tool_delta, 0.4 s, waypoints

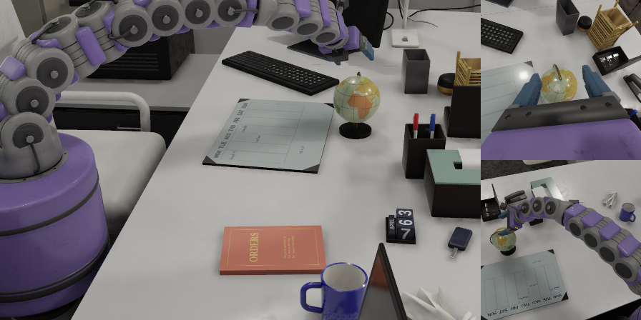R 271 578 1588, 47 63 62, 88 -25 -40, 80. Camera 805, -2 48 88, 100 5 0

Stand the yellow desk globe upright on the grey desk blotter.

R505501505503502498500
